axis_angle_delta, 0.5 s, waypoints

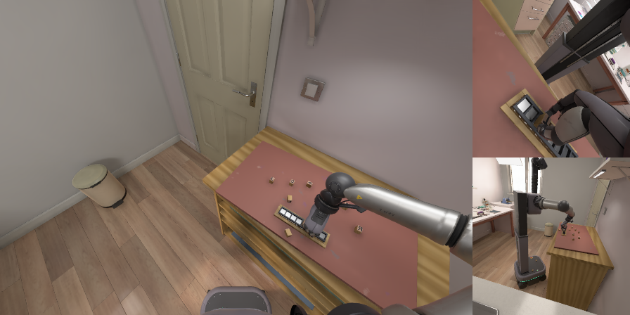R 330 -259 909, 21 -12 -97, -78 58 -24, 7, tips 13 25 104, 13 52 105, 5 38 54, -8 36 49. Base. Head 0 48. Camera 129 -2 1489, 67 0 -74, 0 -100 0

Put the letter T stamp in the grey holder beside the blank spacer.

position: 0.0 0.0 -0.2; rotation: 0.12 -0.66 0.74 0.4; gripper: 0.0; thumb: 0.2 2.0 -0.7; index: 0.3 -1.9 -0.8; middle: 0.0 0.0 -0.1; ring: 0.0 -0.1 0.0
base: 0.0 0.0 0.0
